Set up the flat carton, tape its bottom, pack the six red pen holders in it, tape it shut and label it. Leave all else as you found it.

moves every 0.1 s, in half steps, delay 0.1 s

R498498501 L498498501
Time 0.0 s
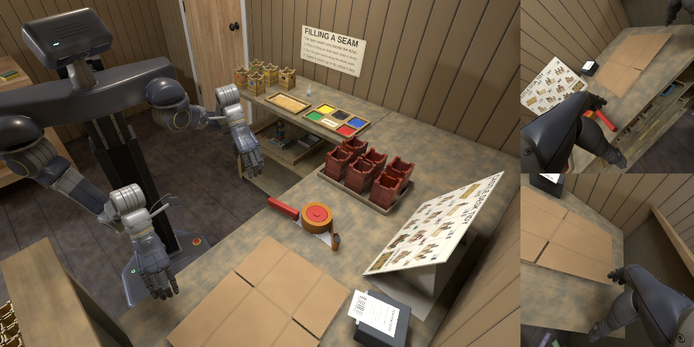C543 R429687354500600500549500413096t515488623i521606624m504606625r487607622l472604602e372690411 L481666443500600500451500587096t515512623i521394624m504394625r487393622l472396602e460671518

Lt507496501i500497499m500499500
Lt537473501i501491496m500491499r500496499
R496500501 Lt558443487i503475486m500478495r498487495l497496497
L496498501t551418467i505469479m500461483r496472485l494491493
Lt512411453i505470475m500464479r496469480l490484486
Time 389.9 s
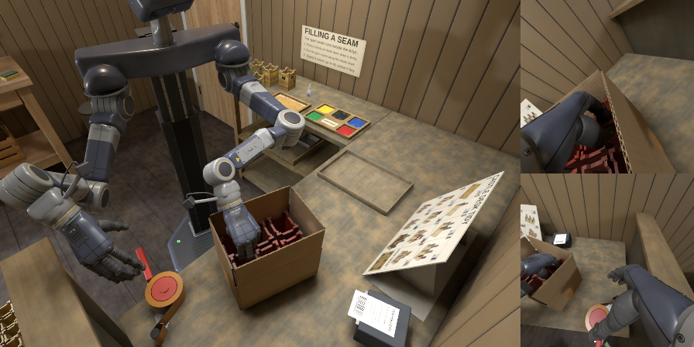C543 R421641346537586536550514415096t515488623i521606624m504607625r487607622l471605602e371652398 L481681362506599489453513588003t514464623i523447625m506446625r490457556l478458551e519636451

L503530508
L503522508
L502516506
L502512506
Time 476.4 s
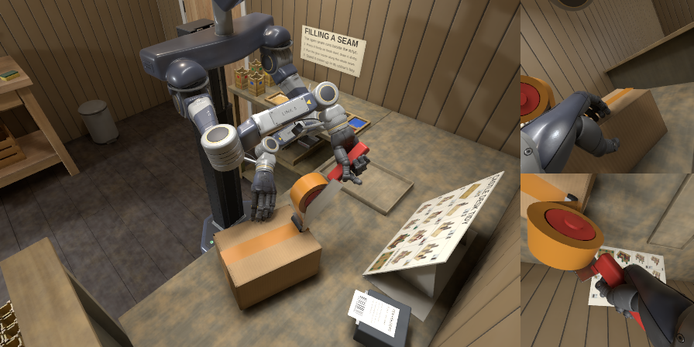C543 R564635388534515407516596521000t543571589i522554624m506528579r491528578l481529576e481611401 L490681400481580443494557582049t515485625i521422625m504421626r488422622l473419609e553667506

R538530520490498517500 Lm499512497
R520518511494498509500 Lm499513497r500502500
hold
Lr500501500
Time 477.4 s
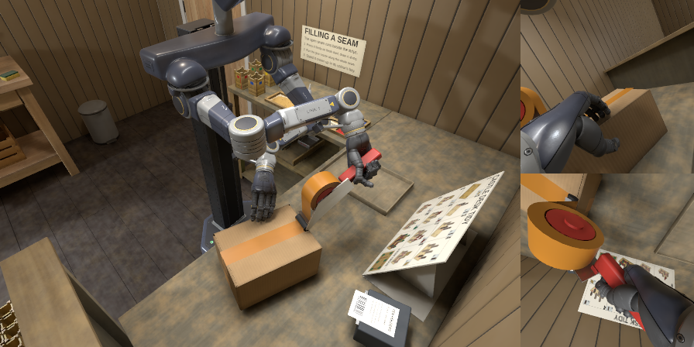C543 R571641391533512406503599514000t543571588i522554624m506528579r491528578l481529576e489611407 L490682400480580443494557582049t515485625i521422625m504421625r488422621l473419609e553667506

R512512506498500501500
R514514510497498502500
R518516512497498502500
R519516509497500502500t497515480 Lm500515497r500501500
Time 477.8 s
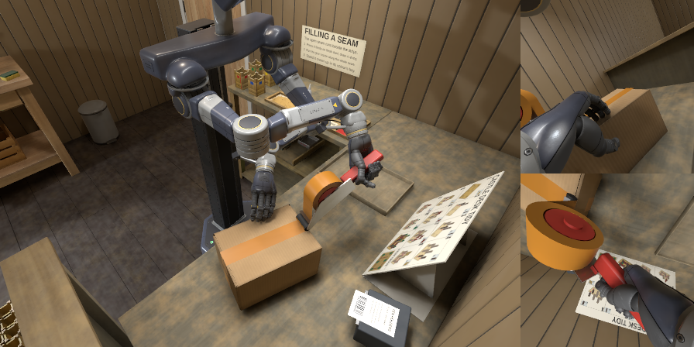C543 R574643393533512406500599513000t543571588i522554624m506528579r491528578l481529576e491612409 L489682400480580443494557582049t515485625i521422625m504421625r487421622l473419609e553667506

R519518509498500504500
R515518507498500504500
R513516505496498505500
R512514506496498508500t499515479i500497499 Lm500515496
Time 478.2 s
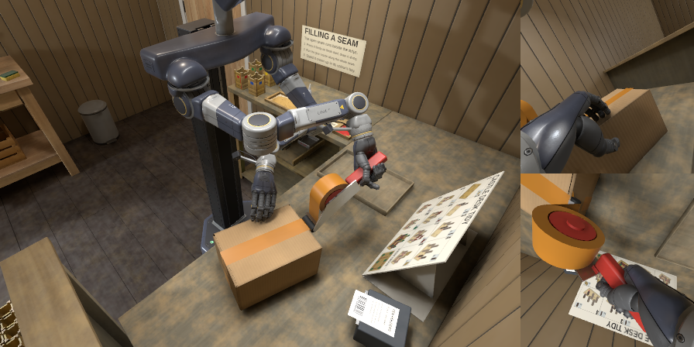C543 R579647395533511406496599510000t542571589i522555624m506528579r491527578l481529576e497614414 L490682400480580443494557582049t515485625i521422625m504421625r488421622l473419609e553667506

R512514506497500510500t499515478
R511514505497500510500 Lm500515497
R508516504496500512500 Lm500516497r499500501
R505518504496500512500
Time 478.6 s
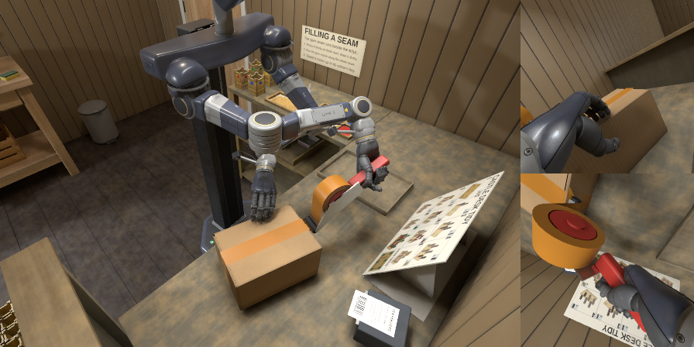C543 R582651396532510406491599507000t543571589i522555624m507528579r491527578l481529576e501616419 L490682400480580443494557582049t515485625i521422625m504421625r488421621l473419609e553667506

R502518503498500511500
R500518503500500510500
R498512501499500508500
R498508501 Lr500501500
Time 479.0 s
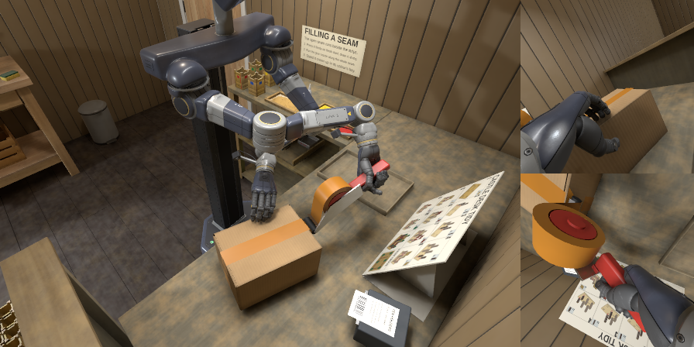C543 R583655397531510406485599506000t543571588i522555624m507528579r491527578l481529576e503618421 L490682400480580443494557582049t515485625i521422625m504421625r487420622l473419609e553667506

hold
Lm499517497r500502499
hold
hold
R497498500501500504500
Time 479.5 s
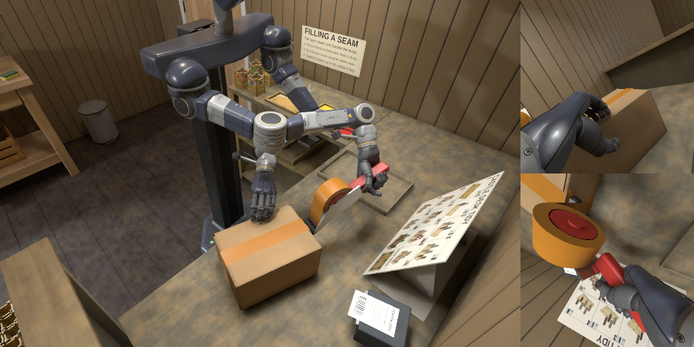C543 R583656397532510406485599505000t544572588i522555624m507528579r491527578l481529576e503618421 L489681400480580443494557582049t515485625i521422625m503421625r487421621l473419609e553667506

hold
R497498500499500506500 Lm500517497
R496498501497500510500
R496498501496500512500
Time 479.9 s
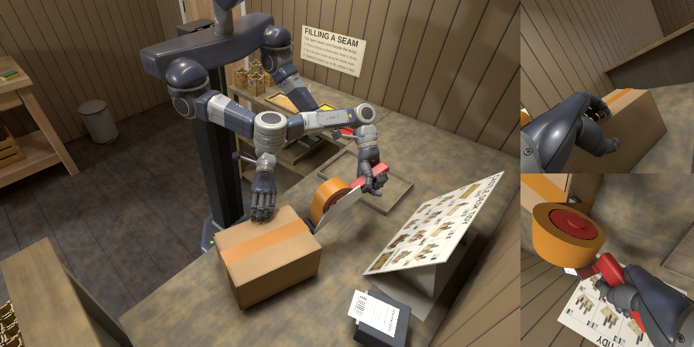C543 R583656397531509406482598504000t544572588i522555624m507528579r491527578l481529576e503618422 L489681400480580443494557582049t515485625i521422625m503421625r487421621l473419609e553667506

R497498500496500512500 Lm500518497
R497500500496500512500
R494500499495500513500
R493500497496500515500
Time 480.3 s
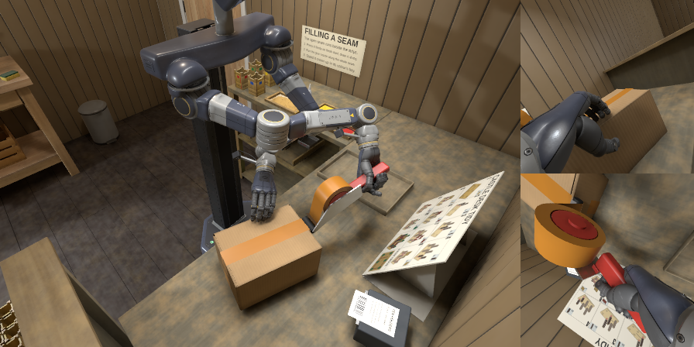C543 R583657397531509405477597501000t543572588i522555624m507528579r491527577l481528575e505618425 L490681400480580443494557582049t515485625i521422625m504421625r487422621l473419609e553667506

R497498500500500503500 L497500500500500500500m500518496
R494496499500500503500 Lr500500501
Lm501514496r500499500
Lm501508498
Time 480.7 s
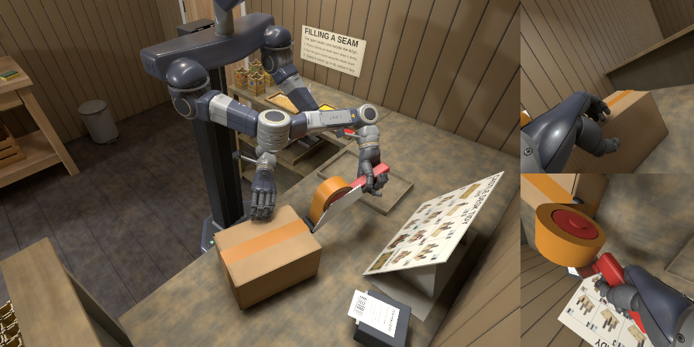C543 R583657397530509405476597501000t544572588i522555624m507528579r491527577l481528576e505618425 L490680399480579442494558581044t515485625i521422625m504430624r487422622l473419609e553667506

Lm501507498
Lm500505499
Lm500504499
R493496497499498508500 L494518502507498500500m500502499
R493498497 L494530502513496501500m500501500
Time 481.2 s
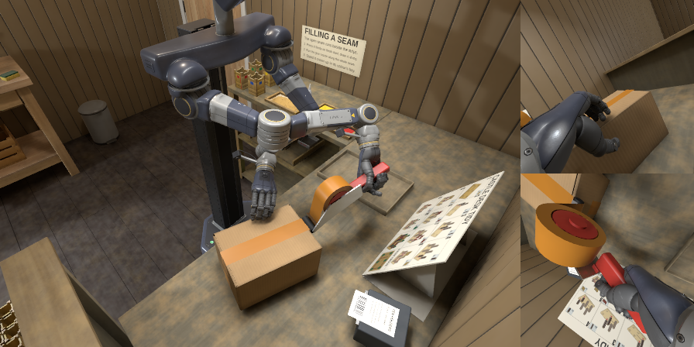C543 R583656397531509405476597501000t544572588i522555624m507528579r491527577l481528576e505618425 L490681400480580443494557582045t515485625i521422625m504428624r487421621l473419609e553667506

R492500496499500508500 L496534501m500501501
R489502495498500511500 Lm500502502
R487508492499500508500
R485512489 L495528493511500502500m500504502
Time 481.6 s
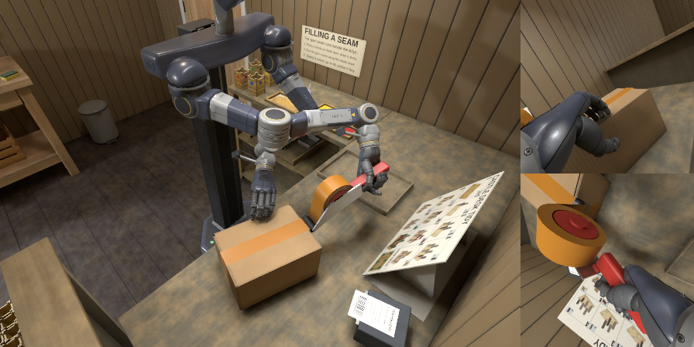C543 R583657398530509405474597501000t544572588i522555624m507528579r491527577l481528575e505619425 L490682401481580443493556582048t515485625i521422625m505423623r487421621l473419609e552668506

R478514486501500502500 L495528493m499504503
R472512485505500497500t496514480
R467500481508500490500t496513480 L497528495508498501500
R460486477509498484500
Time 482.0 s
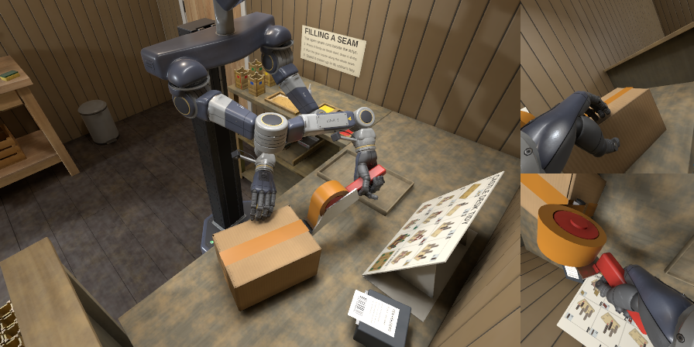C543 R579659396530510405483598505000t543572589i522555624m507528579r491527577l481528575e501620419 L489682401480580444493556582048t515485625i521422625m505421625r487420621l473419609e552668506

R453470474510498479500t497513480
R446458472512498475500 Lm499506502
R445452470513498474500 Lr500501501
R446452472513498474500e419490444
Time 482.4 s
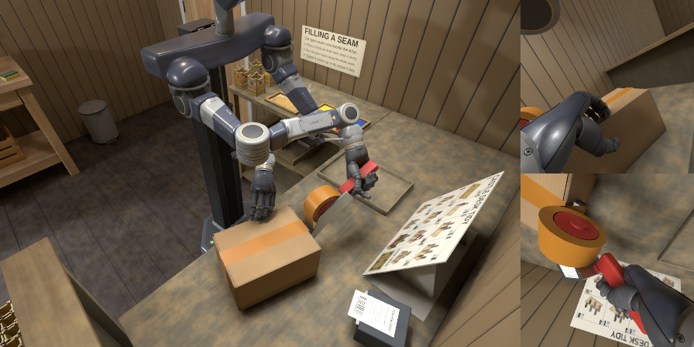C543 R572652392532512406504599514000t542572589i522556624m507528579r491527577l481528575e490619408 L489682401480580443493556582048t515485625i521422625m504421625r487421621l473419609e552668506

R448454475512496475500e424492453 Lm499506502
R452458477511498478500e430498463
R462466480510498483500e443504474 Lr500500499
R472474485506498488500e459498483 Lm499505502
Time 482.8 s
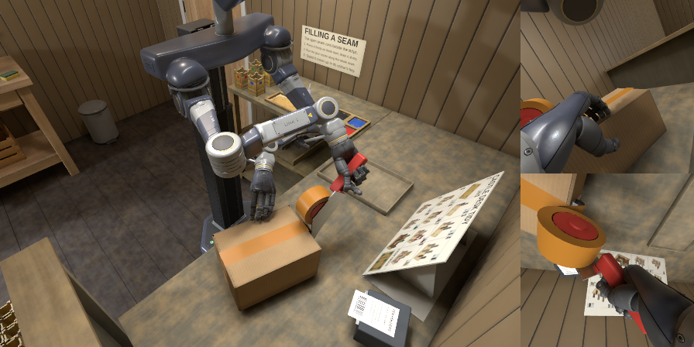C543 R561643387536515408528593526000t542572589i522556624m506528579r491527577l481528575e471620397 L489681401480580443493556582048t515485625i521422625m504422625r487421622l473419609e552668506

R483484490504498495500
hold
hold
R503492498499500506500 L500528493
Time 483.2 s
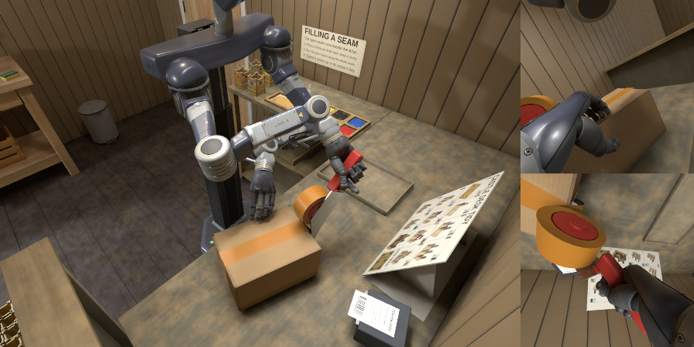C543 R560641386537515408532591527000t542572589i522556624m506528579r491527577l481528575e468619395 L489681401480580443493556582048t515485625i521422625m504422625r487421621l473419609e552668506

R510486500500502503500 L500526493
R519474506503502500500 L500520493m499505503
R527464510502502499500 L499514496
R534456513502502496500 L500506497
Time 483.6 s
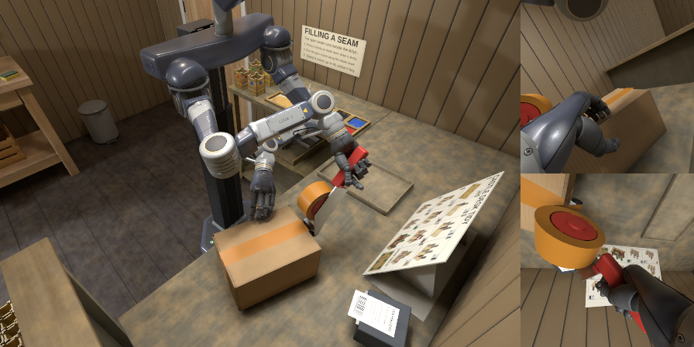C543 R564636388535515408534590527000t542571589i522556624m506528579r491527577l480528575e473617397 L489681401480581444493556583047t515485625i521422625m503424626r487421621l473419609e553667505

R538452515504502495500 L504498499m500502501e512480489
R538448515507506493500 L516488506
R539450517508512490500 L529478514m500500499
R540454519509518484500 L543468526m501497498
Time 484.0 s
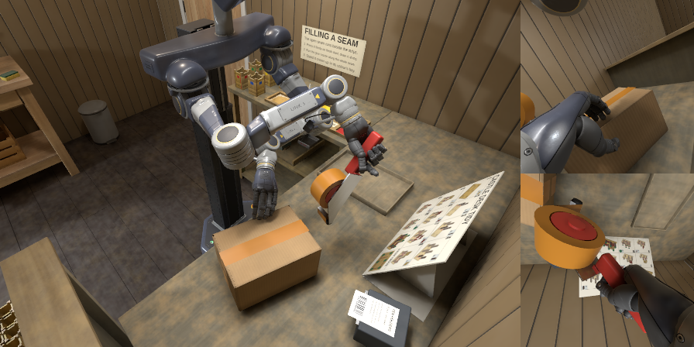C543 R573626390531517407542586529000t543571589i522556624m506528579r491527577l480528575e482612402 L492678401480582447492553585046t515485625i521422625m503425627r487421621l473419609e556665506

R541458517512522482500 L555464537
R542460515513526481500 L563464541e554476543
R541462513514526478500 L565468540m500498500
R538464510514526478500 L565470540m500499500
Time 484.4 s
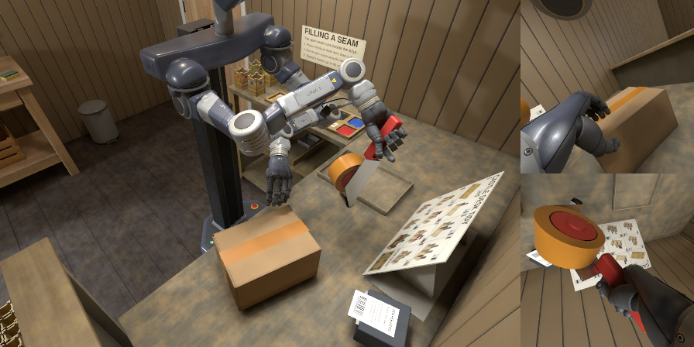C543 R582617393517522404560575527000t543571589i522556624m506528579r491527577l480528575e492608410 L506671410480582447492553585048t515485625i521422625m504422625r487421621l473419609e567661515

R535468508514526478500 L561472542
R528476505514528478500 L557478546e544470559
R518490502516528477500 L552484549
R509502496516526477500t498514479 L549494553
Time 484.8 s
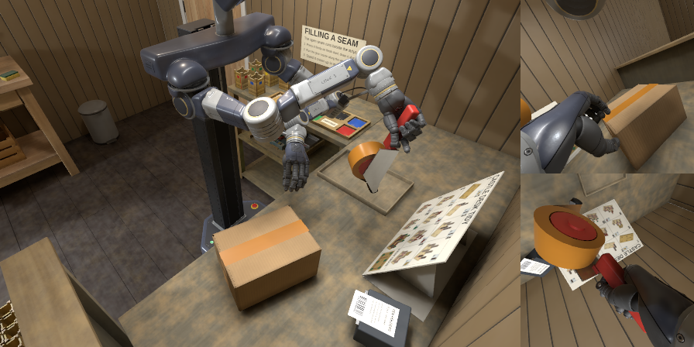C543 R588613393500531405578560520000t543571589i522556624m506528579r491527577l480528575e500605418 L519666420480582447492553585048t515485625i521422625m504422626r487421621l473419609e576656529

R501512492514526478500t498515478 L546502556
R495518489514528478500 L543506558e522474580
R495518489516526477500 L541506559
R495518489517526476500 L541506559
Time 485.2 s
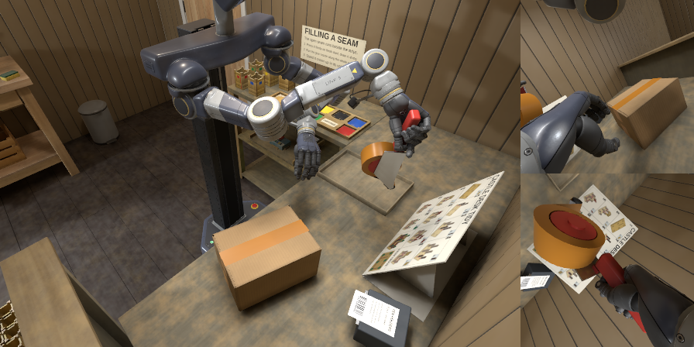C543 R588617391488542410590544508000t543571589i522555624m506528579r491527577l481528575e501607419 L529667432480582447492553585048t515485625i521422625m504422626r487421621l473419609e579651547

R494518487517528476500 L541506559
R495518489517528476500 L541506559
R495518489517526476500 L542508556
R493518490516524477500 L539506553
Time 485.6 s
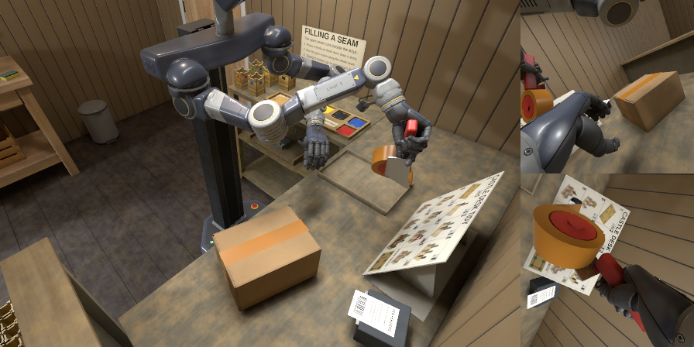C543 R588623389478555419596527492000t543571589i522555624m506528579r491527577l481528575e501610420 L539668445480582447492553585048t515485625i521422625m504422626r487421621l473419609e580642566

R492516489514524478500 L534504549
R493510490510518483500e499500498 L524504537
R494506495509512489500 L516504526
R493502497507506493500 L506502513
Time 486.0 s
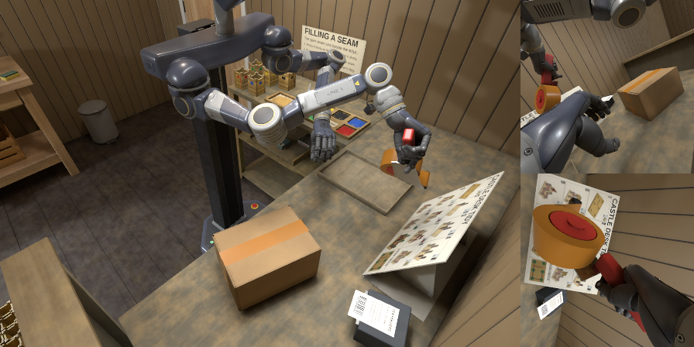C543 R587626387475563427597516480000t543571589i522555624m506528579r491527577l481528575e501611419 L545669454480582447492553585048t515485625i521422625m504422626r487421621l473419609e578632577

hold
hold
hold
hold
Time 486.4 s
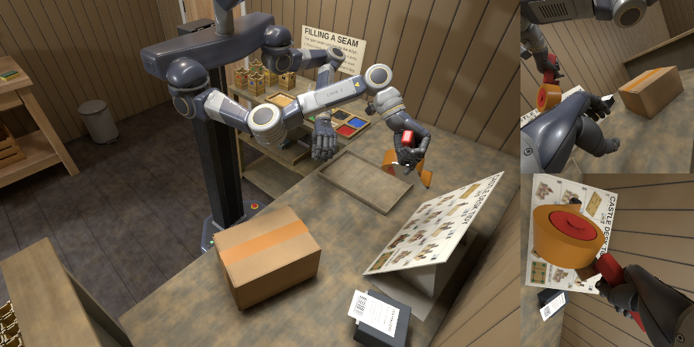C543 R587626387475564427597515480000t543571589i522555624m506528579r491527577l481528575e501611419 L546670454480582447492553585048t515485625i521422625m504422626r487421621l473419609e578631577

hold
R493496500
hold
hold
R496496501
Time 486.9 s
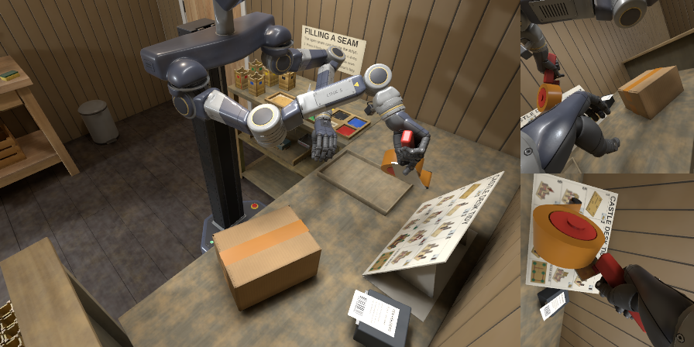C543 R586626386475564427597515480000t543571589i522555624m506528579r491527577l481528575e501611418 L546670454480582447492552585048t515485625i521422625m504422626r487421621l473419609e578631577

hold
B500499499
B498496492
B495492480
L493498497 B492486468
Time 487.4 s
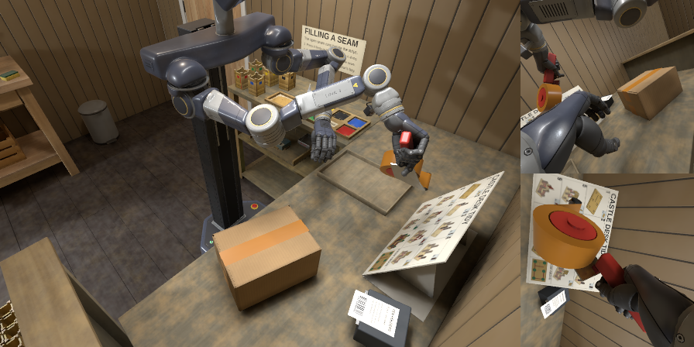C543 R582627383473564428596516477000t543571589i522555624m506528579r491527577l481528575e496611417 L543670452478582448494553585048t515485625i521422625m504422626r487421621l473419609e578631573

B490481457
L490498497 B488476447
B485473438
B483470432
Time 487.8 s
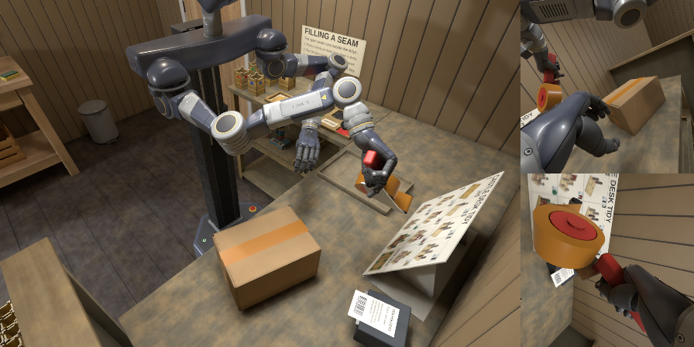C543 R547627362462564433591515462000t543571589i522555624m506528579r491527577l481528575e469611409 L520670436470582452508552585048t515485625i521422625m504422626r487421621l473419609e575632551

B482469427
B481468425
B481468425
B482468427
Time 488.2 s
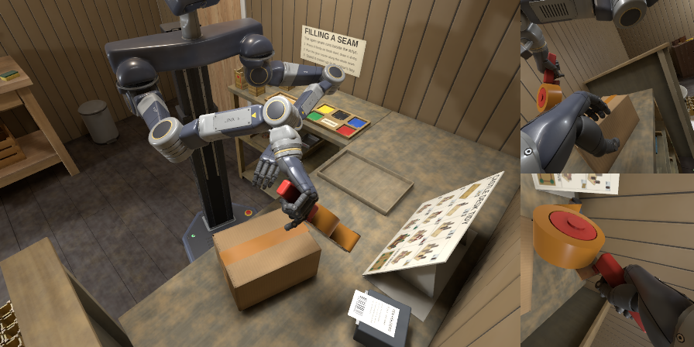C543 R494626344448564444580515443000t543571589i522555624m506528579r491527577l481528575e429611408 L484670422460582460527552581048t515485625i521422625m504422626r487421621l473419609e564631522

B483470430
B484472436
B486475443
B489479453
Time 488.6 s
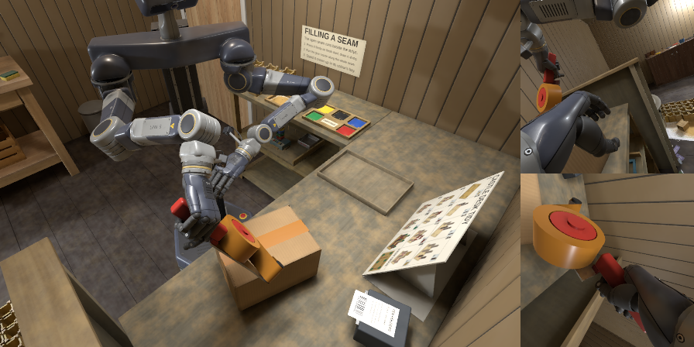C543 R450626338439564454569515429000t543571589i522555624m506528579r491527577l481528575e401611411 L454670417454583467541552575048t515485625i521422625m504422626r487421621l473419609e552631503

B491484464
B494490475
B497495487
hold
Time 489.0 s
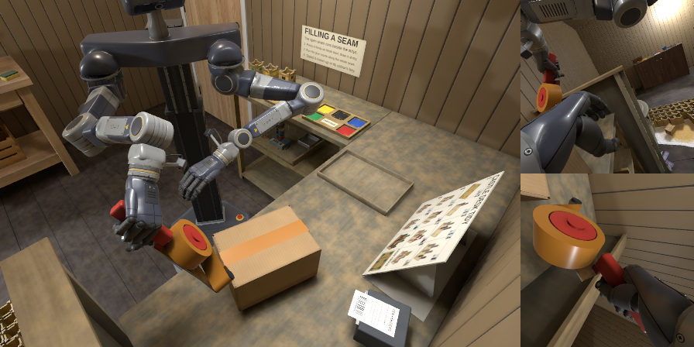C543 R424626338434564460561515423000t543571589i522555624m506528579r491527577l481528575e380611417 L437670416451583472548552570048t515485625i521422625m504422626r487421621l473419609e541631489

hold
hold
hold
hold
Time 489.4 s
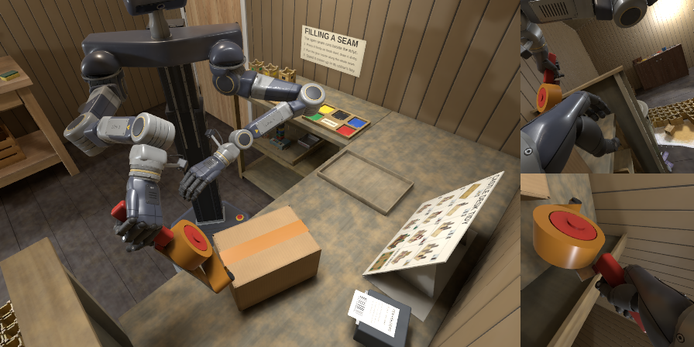C543 R426627338434564460562515423000t543571589i522555624m506528579r491527577l481528575e380611417 L438670416451582472548553570048t515485625i521422625m504422626r487421621l473419609e541631490

R491504509500504493500
R491516516499510488500
R487530524499516481500
R483538529498520477500
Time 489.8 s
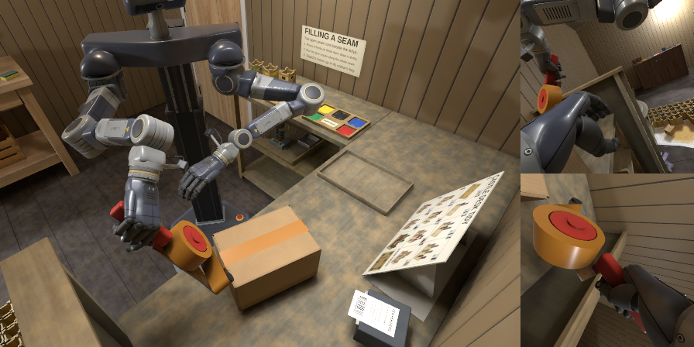C543 R424631341436568464557511418000t543571589i522555624m506528579r491527577l481528575e377614417 L438670416451582472548553570048t515485625i521422625m504422626r487421621l473419609e541631490

R479546532498524472500
R475548534497526471500
R476550536497528471500
R476550536497528471500
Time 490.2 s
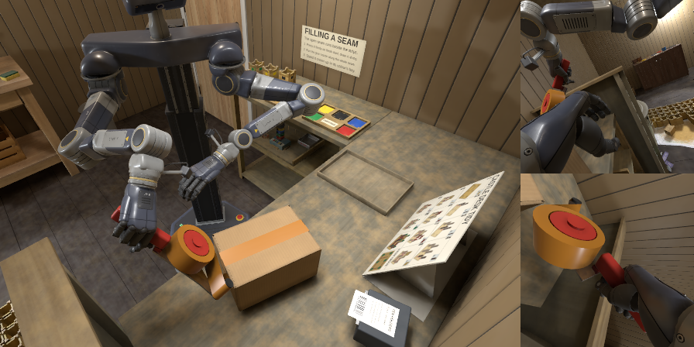C543 R420642348444579473541499409000t543571589i522555624m506528579r491527577l481528575e370625417 L438670416451582472548552570048t515485625i521422625m504422626r487421621l473419609e541631490

R476550536497528471500
R476550536497528471500e471546511
R476552536497528471500e472544512
R476552536497528471500
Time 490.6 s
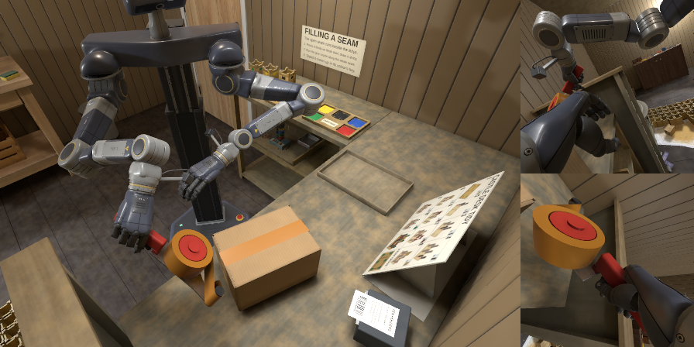C543 R416655356456588482520490403000t543571589i522555624m506528579r491527577l481528575e363636419 L438670416451582472548552570048t515485625i521422625m504422626r487421621l473419609e541631490

R476552536497526471500
R476550536497526471500
R476550536497528471500
R476550536495528472500
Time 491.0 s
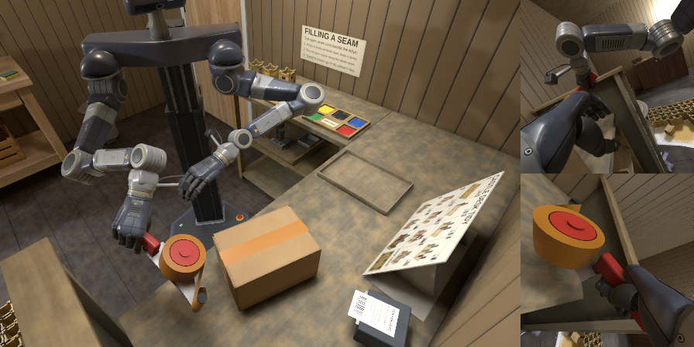C543 R411667363472595487497486401000t543571589i522555624m506528579r491527577l480528575e358648425 L438670416451582472548552570048t515485625i521422625m504422626r487421621l473419609e541631490

R478552538495528472500
R478552538494528470500
R476552536494526470500e475552544
R476552536495526472500
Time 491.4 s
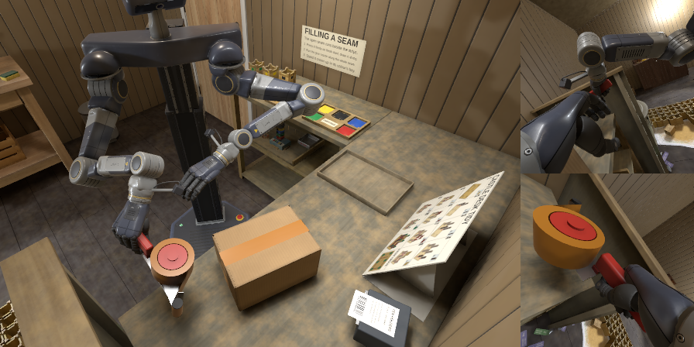C543 R407680371489599488474485405000t543571589i522555624m506528579r491527577l480528575e353661434 L438670416451582472548552570048t515485625i521422625m504422626r487421621l473419609e541631489

R478548535496526473500
R480544534496522476500
R484532526496518481500
R490520517495512486500
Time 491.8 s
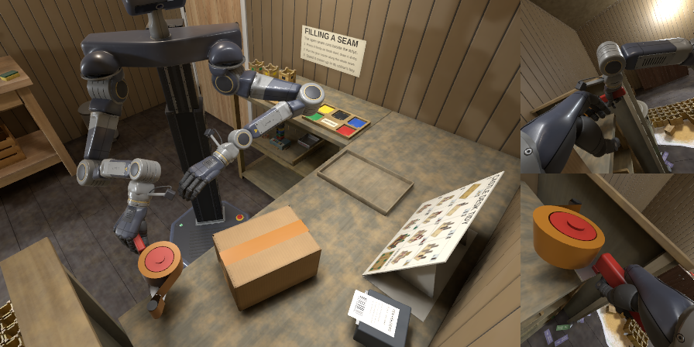C543 R403690377503599487456489411000t543571589i522555624m506528579r491527577l480528575e350670445 L438670416451582472548552570048t515485625i521422625m504422626r487421621l473419609e541631489

R494508509
R496500505498502497500
R498496501
R501496502496500498500
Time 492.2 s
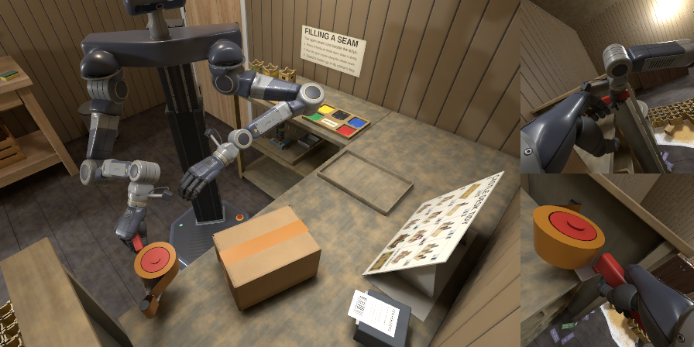C543 R403691378505599486453490412000t543571589i522555624m506528579r491527577l480528575e349672447 L438670416451582472548552570048t515485625i521422625m504422626r487421621l473419609e541631489

R500496503
hold
R498498501
R497514500
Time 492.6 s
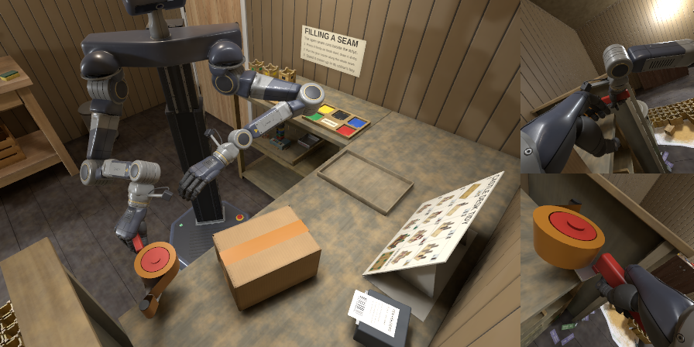C543 R403692378505599485453489412000t543571589i522555624m506528579r491527577l480528575e349672447 L438670416451582472548552570048t515485625i521422625m504422626r487421621l473419609e541631489

R495534496
R493558490e492512520
R491576487495500496500
R488582486
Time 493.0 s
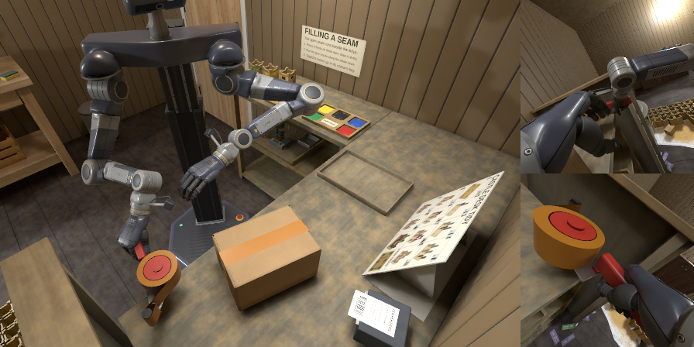C543 R401704376505599485453489412000t543571589i522555624m506528579r491527577l480528575e348675451 L438670416451582472548552570048t515485625i521422625m504422626r487421621l473419609e541631489

R490580490
R493564493
R497548495e500504507
R499530498
